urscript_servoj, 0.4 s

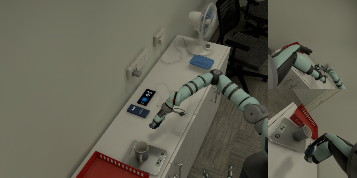R joints 52 96 -34 101 97 -54 17, 578 -425 159, 20 -17 -96, 92 38 12, 19, tips 13 18 104, 13 61 105, 5 38 52. L joints 65 42 -3 117 -116 71 -97, 490 54 414, -21 -98 6, -96 21 19, 81, tips 13 10 103, 18 -89 104, 3 -89 105. Torso joints 166. Camera 909 559 1453, -16 -70 -69, -96 28 -6
servoj([0.9005, 1.6713, -0.6010, 1.7706, 1.6865, -0.9488, 0.2996]) # right
rq_move(194) # right
set_thumb([0.013, 0.018, 0.104]) # right
set_index([0.013, 0.061, 0.105]) # right
set_middle([0.005, 0.038, 0.052]) # right
servoj([1.1391, 0.7355, -0.0469, 2.0438, -2.0328, 1.2431, -1.7005]) # left
rq_move(0) # left
set_thumb([0.013, 0.010, 0.103]) # left
set_index([0.018, -0.089, 0.104]) # left
set_middle([0.003, -0.089, 0.105]) # left
set_torso([0.166])

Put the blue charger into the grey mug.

servoj([1.0806, 1.5183, -0.6328, 1.5918, 1.8084, -1.1547, 0.5255]) # right
rq_move(242) # right
set_thumb([0.014, 0.031, 0.101]) # right
set_index([0.015, 0.049, 0.102]) # right
